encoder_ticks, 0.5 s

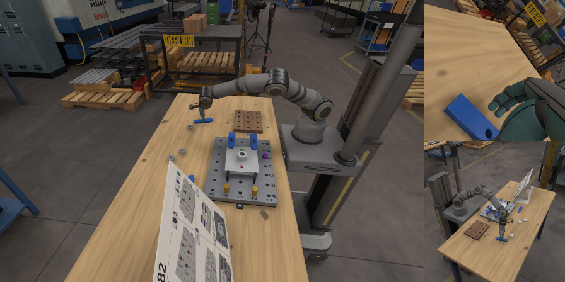R joints -26 53 -42 74 -4 51 77, 597 -96 27, 0 0 -100, 27 -96 0, 43, tips 13 11 104, 18 67 105, 4 68 106. Torso joints 506. Base. Camera 417 882 633, 10 -78 -61, -99 -12 -1
1752,2650,1570,2890,2003,2625,2926,43,13,11,104,18,67,105,4,68,106,506,0,0,2048

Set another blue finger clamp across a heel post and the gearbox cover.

1750,2665,1571,2905,2002,2595,2936,43,13,11,104,18,67,105,4,68,106,506,0,0,2048
